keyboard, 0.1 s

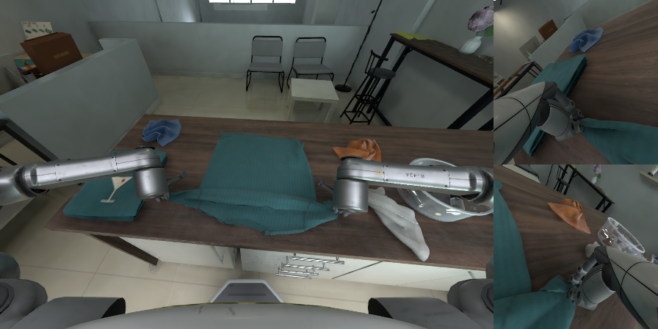R 346 574 282, 0 100 0, 86 0 52, 0, tips 16 37 134, 26 52 135, 5 50 135, -11 51 132. L -325 575 339, 1 100 1, 73 0 -68, 0, tips 17 -40 135, 26 -54 136, 7 -52 135, -11 -51 132. Base. Head 0 49. Camera 1443, 0 75 66, 100 0 0

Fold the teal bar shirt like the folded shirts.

R> a1 s5 L> s6
